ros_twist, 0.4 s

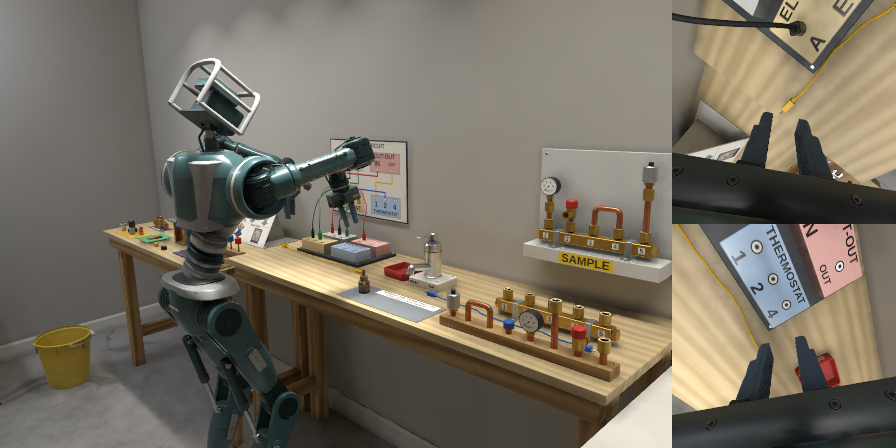R 505 -104 163, 20 -15 -97, 94 -25 23, 26. L 489 236 151, 22 23 -95, -90 -32 -28, 26. Base. Camera -826 -1535 594, 64 73 -22, 74 -67 -4

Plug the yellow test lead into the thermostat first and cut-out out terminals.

right_twist: {linear: {x: -0.064, y: -0.092, z: -0.046}, angular: {x: -0.53, y: 0.18, z: 0.29}}
right_gripper: {position: 0.026}
left_twist: {linear: {x: 0.001, y: 0.059, z: -0.050}, angular: {x: 0.51, y: 0.27, z: -0.40}}
left_gripper: {position: 0.026}
cmd_vel: {linear: {x: 0.000, y: 0.000}, angular: {z: 0.000}}
